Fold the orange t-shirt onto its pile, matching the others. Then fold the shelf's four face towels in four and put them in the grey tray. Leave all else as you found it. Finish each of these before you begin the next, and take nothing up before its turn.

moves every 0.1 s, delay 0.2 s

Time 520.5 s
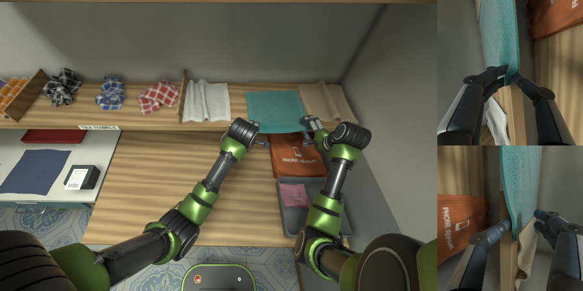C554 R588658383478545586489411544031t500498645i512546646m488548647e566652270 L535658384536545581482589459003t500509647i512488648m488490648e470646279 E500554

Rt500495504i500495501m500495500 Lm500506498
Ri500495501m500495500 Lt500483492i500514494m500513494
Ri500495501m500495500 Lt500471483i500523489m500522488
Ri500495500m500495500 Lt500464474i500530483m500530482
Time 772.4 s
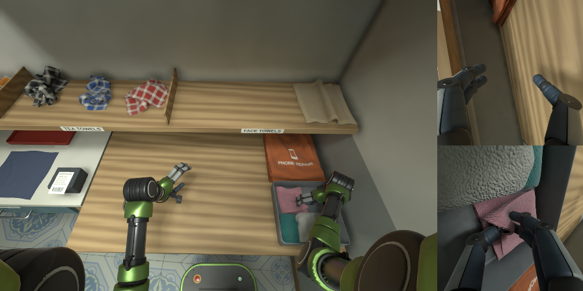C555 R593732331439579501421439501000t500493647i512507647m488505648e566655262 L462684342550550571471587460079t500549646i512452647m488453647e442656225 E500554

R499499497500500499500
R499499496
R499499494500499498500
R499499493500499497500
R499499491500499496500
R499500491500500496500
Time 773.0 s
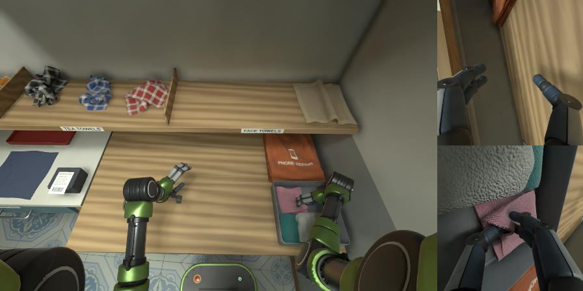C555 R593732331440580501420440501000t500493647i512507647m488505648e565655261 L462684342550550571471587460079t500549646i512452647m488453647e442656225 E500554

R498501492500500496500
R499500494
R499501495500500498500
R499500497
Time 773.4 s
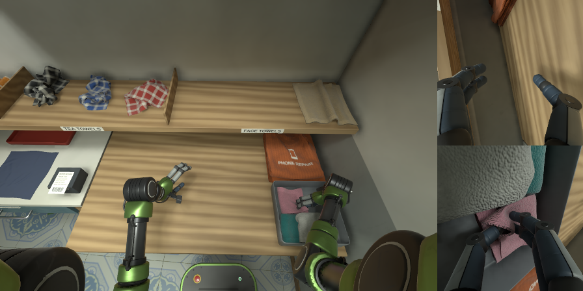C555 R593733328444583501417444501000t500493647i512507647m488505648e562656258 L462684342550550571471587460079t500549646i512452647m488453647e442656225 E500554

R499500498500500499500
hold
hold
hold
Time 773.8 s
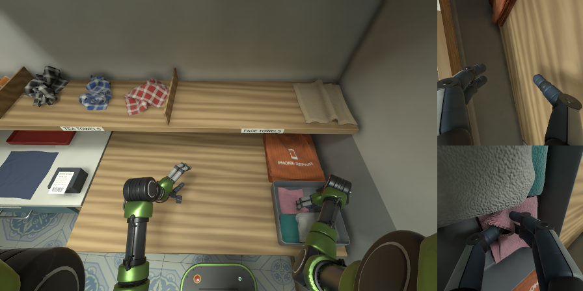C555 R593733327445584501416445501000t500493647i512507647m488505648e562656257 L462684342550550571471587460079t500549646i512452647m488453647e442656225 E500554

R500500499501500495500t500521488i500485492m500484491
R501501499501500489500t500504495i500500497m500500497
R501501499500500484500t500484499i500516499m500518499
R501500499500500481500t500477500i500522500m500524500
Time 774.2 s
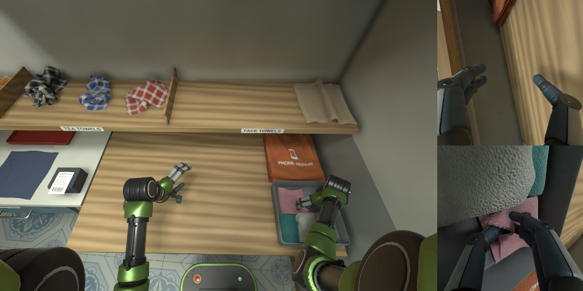C555 R593733327449586501414449501000t500493646i512507647m488505647e561657256 L462684342550550571471587460079t500549646i512452647m488453647e442656225 E500554

R501499499500500482500t500475501i500523501m500526500
R502499499500500484500t500479500i500512501m500514500
R503500499500500487500t500484499i500504500m500505500
R504500499500500490500t500488499
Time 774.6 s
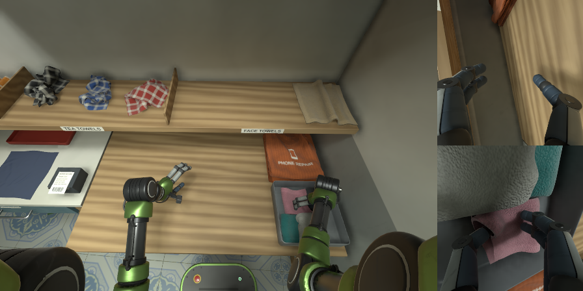C555 R594733327467594501406467501041t500472645i512529647m488530646e557657252 L462684342550550571471587460079t500549646i512452647m488453647e443656225 E500554

R504501499500500492500t500495500i500499500
R504500499500500493500t500509500i500494499m500494499
R503500499500500494500t500519497i500488497m500488497
R503500499500500495500t500524494i500484495m500484495
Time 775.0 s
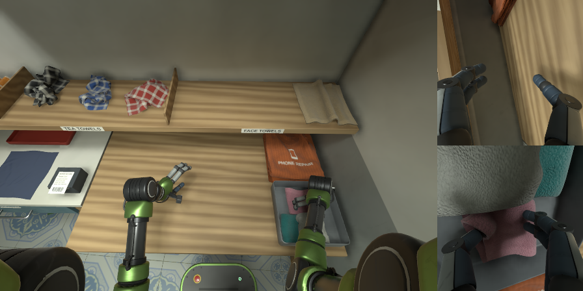C555 R596733327477597501403477501046t500466644i512528647m488529647e556658250 L462684342550550571471587460079t500549646i512452647m488453647e443656225 E500554

R503500499500500496500t500517496i500487497m500488497
R503500499500500496500t500507500i500494500m500495500
R504499499500500496500t500499503i500499502m500500502
R504499499t500497503
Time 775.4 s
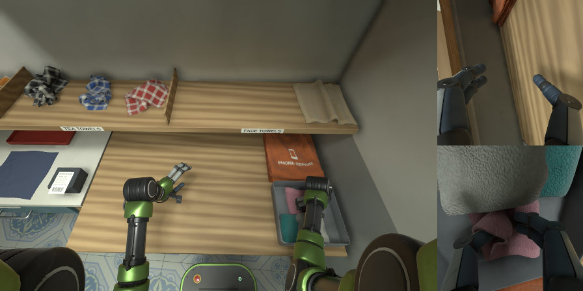C555 R597733327482598501402482501011t500487640i512513643m488516643e555658250 L462684342550550571471587460079t500549646i512452647m488453647e443656225 E500554

R503499499500500498500t500497502i500501501
Rt500498502i500501501m500500501
Rt500498501
Rt500498501i500501501
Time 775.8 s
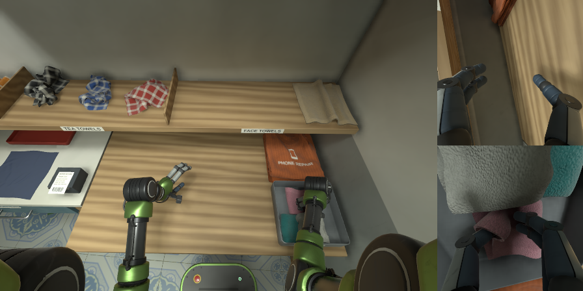C555 R598733327485599500401485501016t500483644i512515645m488517645e555658250 L462684342550550571471587460079t500549646i512452647m488453647e443656225 E500554

hold
hold
Rm500500501
Rt500499501
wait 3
R499500499500501496500
R499499500500501491500
R498499500500501488500
R498498500500500486500
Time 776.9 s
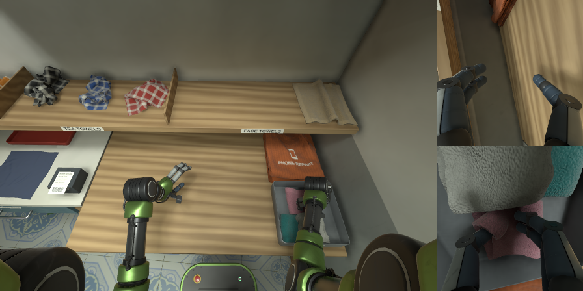C555 R598733327485599500401485501018t500481645i512515646m488517647e555658250 L462684342550550571471587460079t500549646i512452647m488453647e443656225 E500554

R497498499500500486500
R498497500500500486500
R499498500500500490500
hold
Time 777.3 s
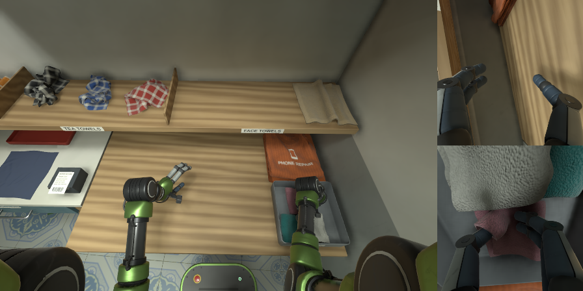C555 R598733327501600500400501502018t500481645i512516646m488517647e553658247 L462684342550550571471587460079t500549646i512452647m488453647e443656225 E500554

hold
hold
hold
hold
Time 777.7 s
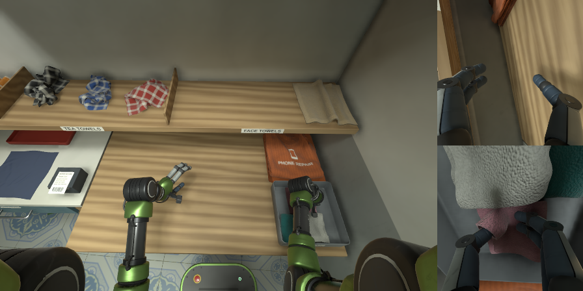C555 R598733328508600500400508502018t500481645i512516646m488517647e553658247 L462684342550550571471587460079t500549646i512452647m488453647e443656225 E500554

hold
R500499498t500499500i500501501m500501500
R501499498t500493500i500508501m500508500
R503499498t500486500i500516501m500515500
R504500498500500501500t500485500i500517500m500516500
R504500499i500516500
R504500499500500502500i500512499m500508500
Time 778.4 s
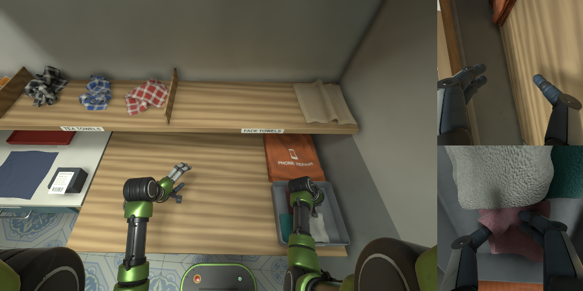C555 R598732327508600500400508502041t500470646i512527647m488528647e553658247 L462684342550550571471587460079t500549646i512452647m488453647e443656225 E500554

R504499499i500509499m500505500
R504499499
R505499499
R505500499500500501500i500502500
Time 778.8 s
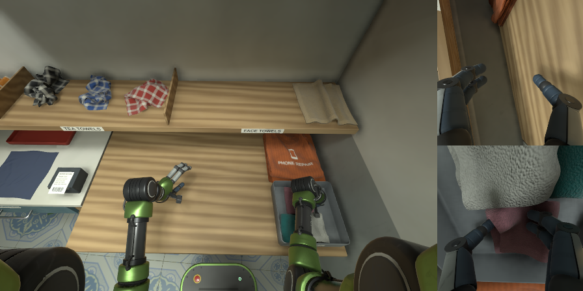C555 R600733327506600500400506502055t500465645i512538646m488536647e553658247 L462684342550550571471587460079t500549646i512452647m488453647e443656225 E500554

R505500499i500500501
R504500499i500499501m500499499
R504499500t500502500i500500501
Rt500509498i500494499m500493499
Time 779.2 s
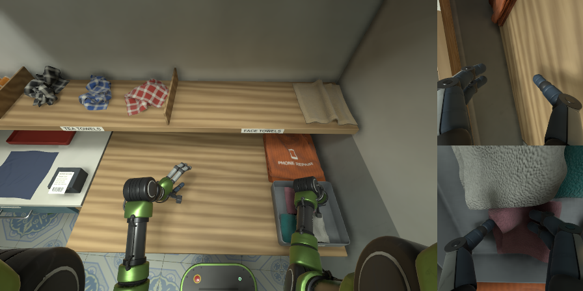C555 R601733327505600500400505502057t500465645i512539646m488537647e554658248 L462684342550550571471587460079t500549646i512452647m488453647e443656225 E500554

R502499499t500515497i500489499m500489499
R501500499t500515496i500487498m500487498
Rt500492502i500499501m500502501
Rt500487503i500504501
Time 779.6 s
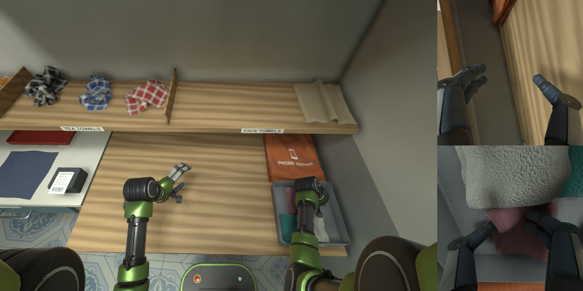C555 R602733327505600500400505502035t500477643i512531646m488528645e554658248 L462684342550550571471587460079t500549646i512452647m488453647e443656225 E500554

hold
R500499499501500501500
Ri500503500m500503500
hold
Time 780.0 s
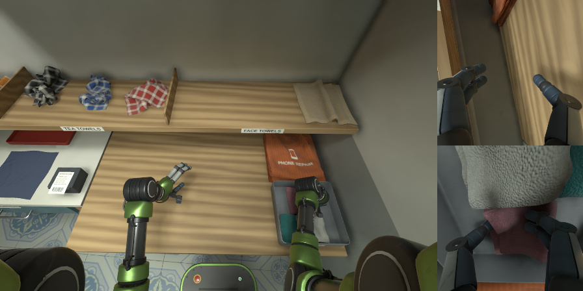C555 R602733327505600500400505502051t500465646i512533646m488533647e554658248 L462684342550550571471587460079t500549646i512452647m488453647e443656225 E500554

R500500499500500500500
hold
Rt500496500i500505501m500504500
Rt500492500i500510500m500509500
R502500500i500511500m500510500
R503500500i500510500m500509500
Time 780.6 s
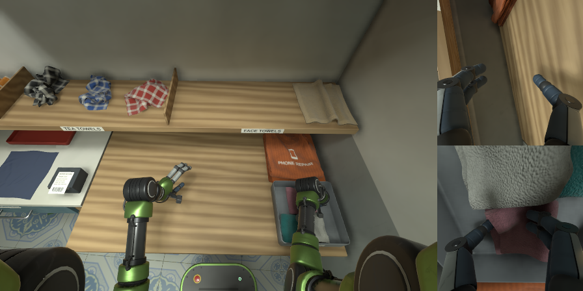C555 R602733327504600500400504502057t500463646i512537647m488536647e554658248 L462684342550550571471587460079t500549646i512452647m488453647e443656225 E500554

R504500500500499500500m500506500
R504499499m500504500
R504497499500500501500i500501500
R503495499500500503500m500501500
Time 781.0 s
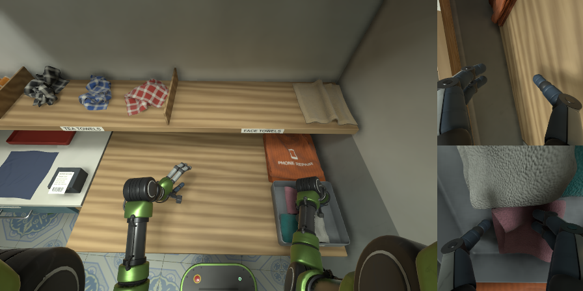C555 R603733327504600500400504501071t500457646i512546647m488545647e554658249 L462684342550550571471587460079t500549646i512452647m488453647e443656225 E500554

R502492499500500504500i500498500m500498500
R502490499500500507500i500496500m500496500
R502486499500500509500i500495500
R502483499500500512500m500497500
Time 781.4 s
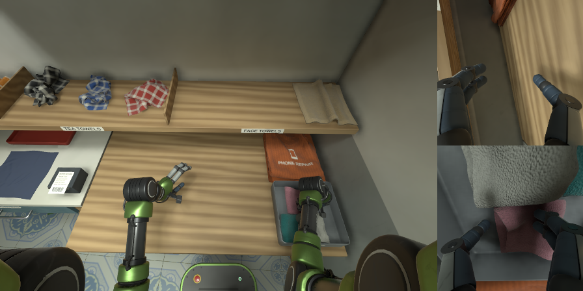C555 R604731327501600500400501501073t500457646i512547647m488546647e555658249 L462684342550550571471587460079t500549646i512452647m488453647e443656225 E500554

R501481500500500513500
R499479504500500514500
R496479509500500513500
R495480512500500512500
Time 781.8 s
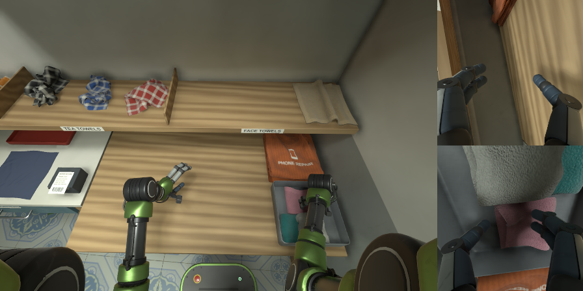C555 R604727327490600500400490501069t500457646i512543647m488543647e555658250 L462684342550550571471587460079t500549646i512452647m488453647e443656225 E500554

R494483511500500511500
R495488508500500508500
hold
hold
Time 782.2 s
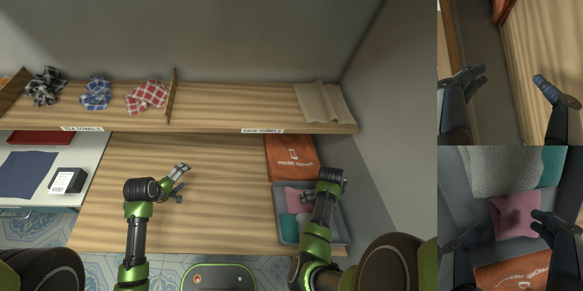C555 R603720331475597500403475501069t500457646i512543647m488543647e559657255 L462684342550550571471587460079t500549646i512452647m488453647e442656225 E500554

hold
hold
R498500501500500499500t500504500i500496500m500496500
R496501502500500498500t500512500i500488500m500488500
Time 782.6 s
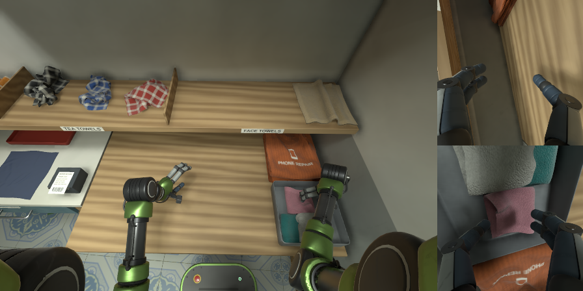C555 R602719331473596500404473501069t500457646i512543647m488543647e559657256 L462684342550550571471587460079t500549646i512452647m488453647e442656225 E500554

R492503504501500496500i500488500m500488500
R490505505501500494500t500507500i500493500m500493500
R487508507501500493500t500506498i500495499m500495499
R487510508500500491500t500504500i500496500m500497500
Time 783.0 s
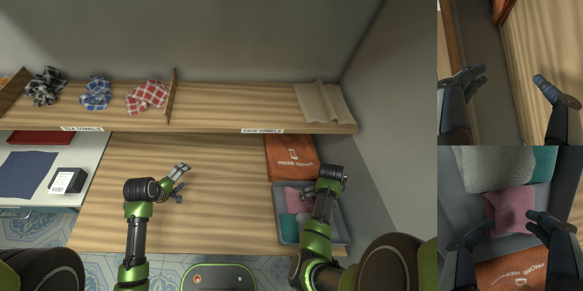C555 R601720332475597500403475501049t500467646i512533647m488533647e559657256 L462684342550550571471587460079t500549646i512452647m488453647e442656225 E500554

R487512508500500490500t500506499i500495499m500496499
R489514506500500490500t500513497i500490498m500490498
R491515504500500490500t500502500i500498500m500498500
R493516503501500491500t500496501i500501501
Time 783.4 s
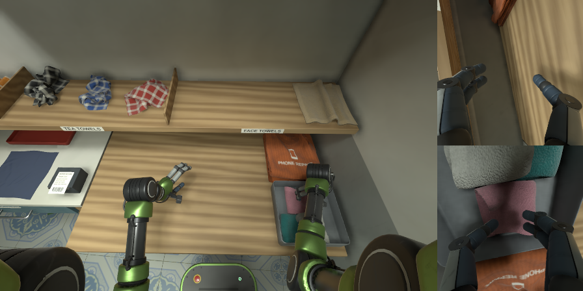C555 R597724336486599500401486501035t500475645i512526646m488527646e557657255 L462684342550550571471587460079t500549646i512452647m488453647e443656225 E500554

R494516501500500492500i500504501
R496515500500500493500m500502501
R497512500500500494500
R498509500500500495500
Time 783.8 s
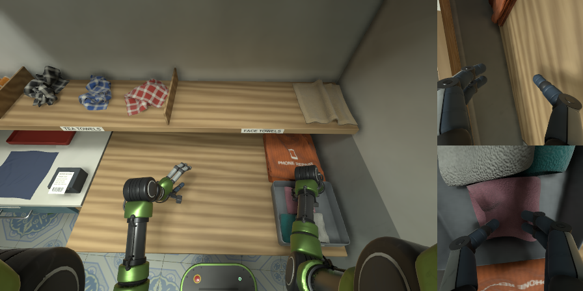C555 R595729336495600500400495501038t500472645i512527647m488527646e556657255 L462684342550550571471587460079t500549646i512452647m488453647e443656225 E500554

R499506499
R500503499
hold
hold
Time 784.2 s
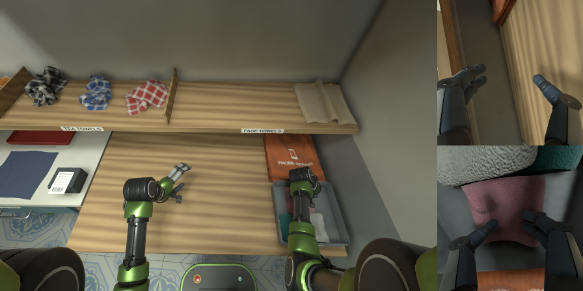C555 R595732336500600500400500502040t500471645i512528646m488528647e555657255 L462684342550550571471587460079t500549646i512452647m488453647e443656225 E500554

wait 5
R500500499
hold
hold
hold
hold
R501500500
R503500500
R506500501
R509500501501500501500
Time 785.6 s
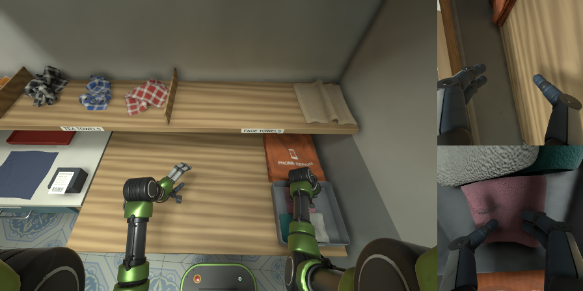C555 R595732337500600500400500501040t500471645i512528646m488528647e556657256 L462684342550550571471587460079t500549646i512452647m488453647e443656225 E500554

R511500501
R513500501500500502500
R515500501
R516500501
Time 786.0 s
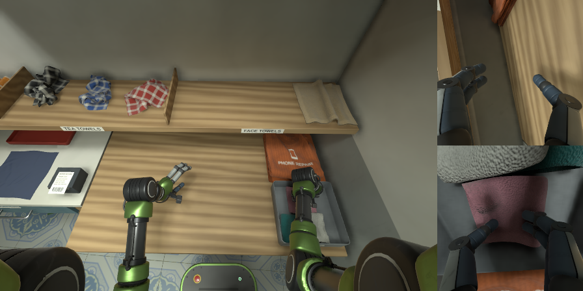C555 R598733337499600500400499501040t500471645i512528646m488528647e556657257 L462684342550550571471587460079t500549646i512452647m488453647e443656225 E500554

R516500500500500501500
R515500500
R515500499
R515500500
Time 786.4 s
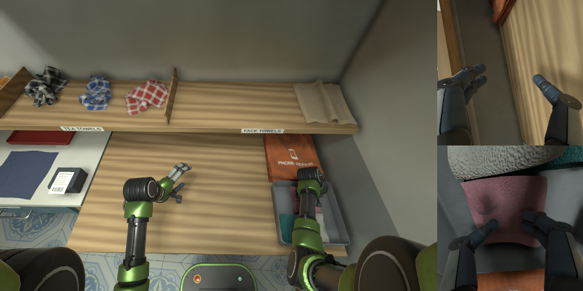C555 R603733338497600500400497501040t500471645i512528646m488528647e558656259 L462684342550550571471587460079t500549646i512452647m488453647e443656225 E500554

R516500499
R516500499
R514500499
R512500499
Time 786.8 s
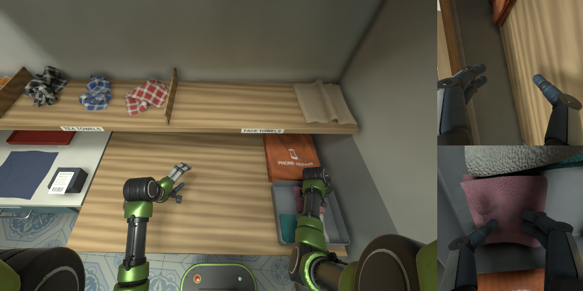C555 R608733338497600500400497501040t500471645i512528646m488528647e560656261 L462684342550550571471587460079t500549646i512452647m488453647e443656225 E500554

R509500499
R507500499
hold
hold
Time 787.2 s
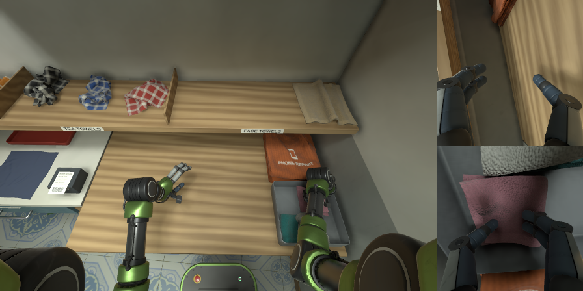C555 R611733338497600500400497501040t500471645i512528646m488528647e560656261 L462684342550550571471587460079t500549646i512452647m488453647e443656225 E500554

R501500499
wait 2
R502499499 L505496500
R503497499 L510493501
R503489499501500501500 L518487502
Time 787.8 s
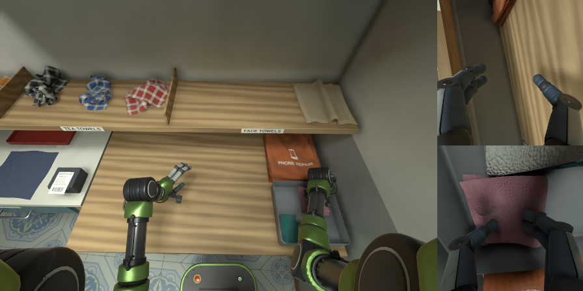C555 R612733338497600500400497501040t500471645i512528646m488528647e561656262 L462684342550550571471587460079t500549646i512452647m488453647e442656225 E500554

R500481499501502503500 L524482503
R496472498501505507500 L532477505501500499500
R492467497501509512500 L538473506
R489465496501512516500 L543472507
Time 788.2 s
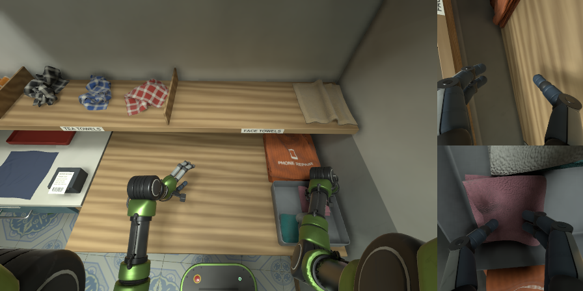C555 R613730337495600501400495502040t500471645i512528646m488528647e561656261 L468680343550550571471587460079t500549646i512452647m488453647e441656227 E500554

R487466495502513517500 L545472507501501499500
R486468495503515517500 L546474508
R486471494504517515500 L546476508501501499500
R486474495505519514500 L547478508501500499500
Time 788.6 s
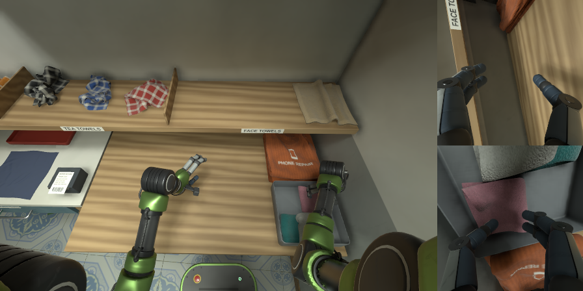C555 R609719337480598504403479515040t500471645i512528646m488528647e562656261 L481672346550549572472587460079t500549646i512452647m488453647e439657234 E500554

R487476495505520513500 L547480508501500499500
R487478495505520512500 L548482508
R487479495506520512500 L549483509
R488480495506520512500 L550483510
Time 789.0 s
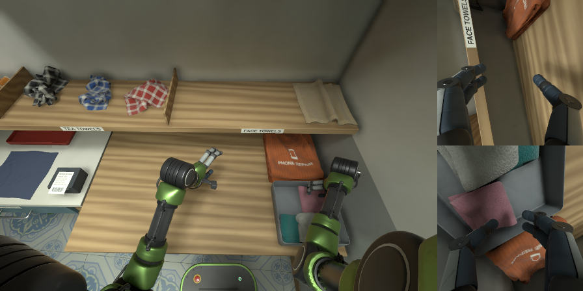C555 R604711335467593515413464532040t500471645i512528646m488528647e562656259 L496665349550548572472588461079t500549646i512452647m488453647e442658244 E500554

R488480495506520513500 L550484510
R489480496506520512500 L550485510501500499500
R489480496506520512500 L550486511
R489480497508520511500 L551487511
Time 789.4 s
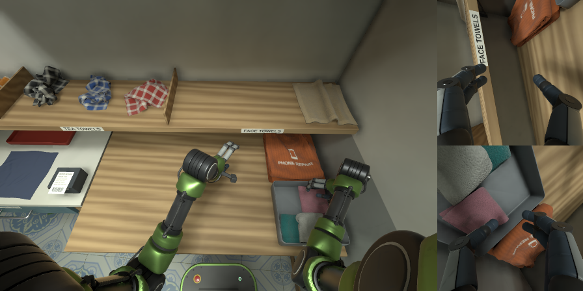C555 R601704335460587530427451548040t500471645i512528646m488528647e561657255 L512660352551547572473588461079t500549646i512452647m488453647e449657255 E500554

R490480498510520510500 L551487511
R490480499511520509500 L551488511
R490480500512520508500 L551490511
R490480500512520507500 L551491511501501499500
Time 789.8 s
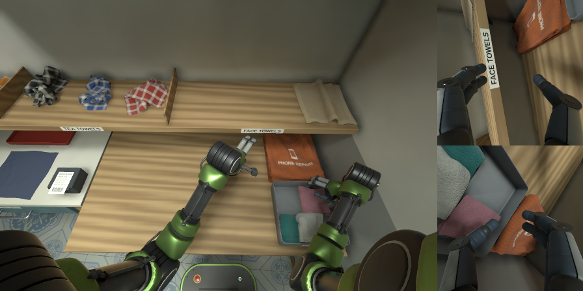C555 R597698334459579546446438557040t500471645i512528646m488528647e558657250 L529656356551547573473589462079t500549646i512452647m488453647e458654264 E500554

R490480501512520507500 L551493512
R491481502512520508500 L551494512
R491481503512519508500 L552495512
R492483503511517507500 L553496511
